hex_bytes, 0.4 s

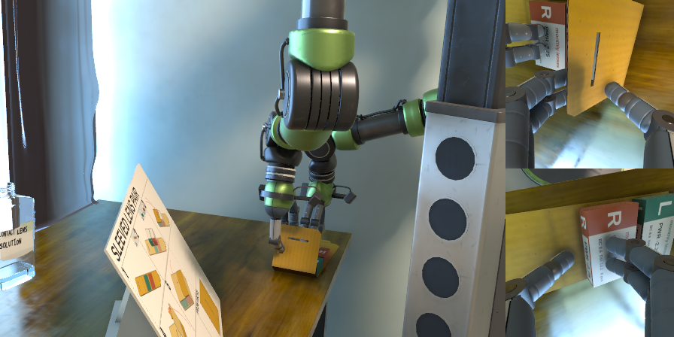R 157 492 1352, -14 92 -36, -32 -39 -86, 31, tips 0 -24 146, 12 24 147, -12 24 147. L 86 449 1250, 14 92 37, -32 40 -86, 30, tips 0 24 146, 12 -23 146, -12 -23 146. Base. Camera 1272, 1 23 97, 100 -4 0

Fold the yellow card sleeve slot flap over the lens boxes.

801806800800800800C648008008008008008008008008008016DA7A7B2C7F5804C4A8007F07F7800800800800800800800800800
